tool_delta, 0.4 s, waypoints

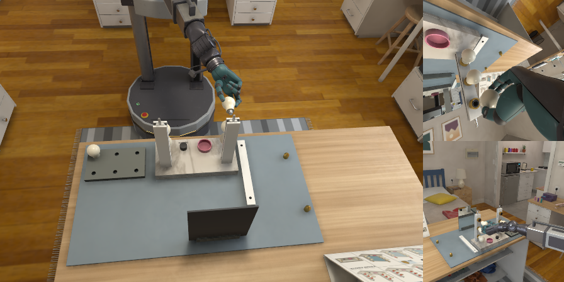R 95 737 657, 6 -10 -99, 77 64 -2, 36, tips 16 18 122, 24 69 123, 6 69 123, -8 28 64, -17 31 56. Base. Camera 973, 4 83 56, 100 -5 0

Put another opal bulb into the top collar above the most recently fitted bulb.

R502499526501501500485t502524494i498490498m500489496r500500499l500500501 B500500500
